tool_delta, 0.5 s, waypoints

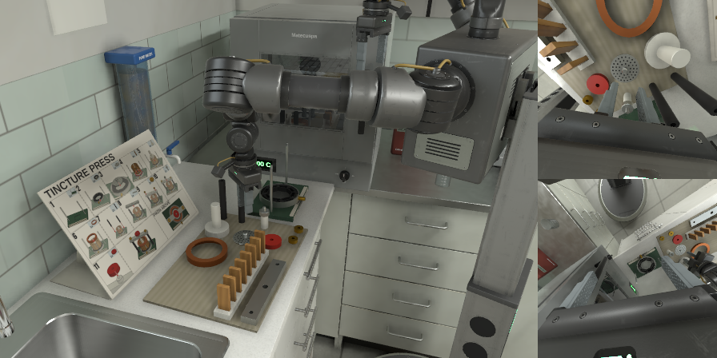R 271 264 1187, 0 100 0, -60 0 -80, 110. L -66 629 1057, 0 100 0, -47 0 88, 32. Base. Camera 1650, 0 46 89, 100 0 0

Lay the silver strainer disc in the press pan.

R500500500 L506491572500500500500 B500500500
